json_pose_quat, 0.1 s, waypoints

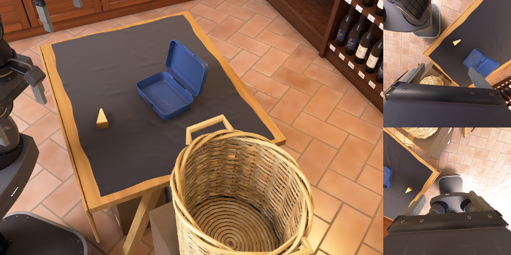R 374 44 483, 0 0 -100, 0 -100 0, 110. L 265 361 505, 0 0 -100, 4 100 0, 110. Camera 883 -333 1067, -24 62 -75, 93 37 0
{"right": {"position": [0.374, 0.044, 0.483], "rotation": [0.001, 1.000, 0.000, -0.001], "gripper": 0.110}, "left": {"position": [0.265, 0.361, 0.505], "rotation": [0.002, -0.018, -1.000, 0.001], "gripper": 0.110}}

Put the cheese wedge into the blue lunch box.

{"right": {"position": [0.375, 0.044, 0.483], "rotation": [0.000, 1.000, 0.000, -0.001]}, "left": {"position": [0.261, 0.372, 0.458], "rotation": [0.002, -0.078, -0.997, 0.001], "gripper": 0.070}}
